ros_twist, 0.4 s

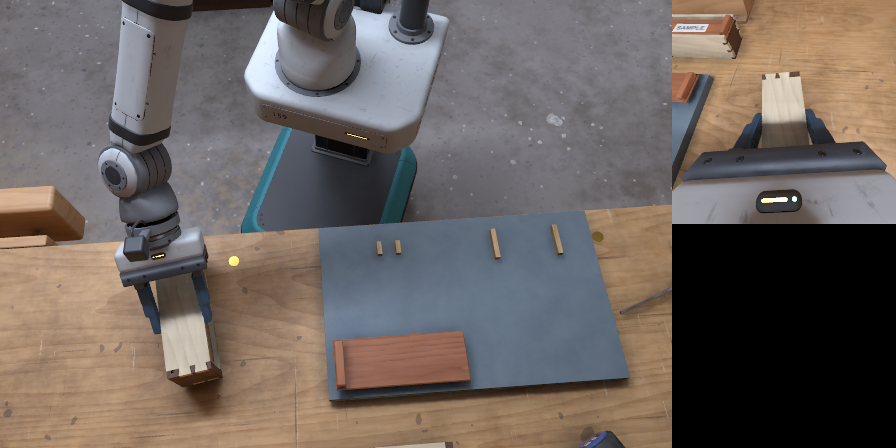R 617 -15 83, 62 37 -69, 52 -86 0, 59. Camera 745 256 869, -39 -13 -91, -30 95 0

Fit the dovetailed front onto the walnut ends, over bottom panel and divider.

twist: {linear: {x: 0.000, y: 0.000, z: 0.000}, angular: {x: 0.00, y: 0.00, z: 0.00}}
gripper: {position: 0.082}
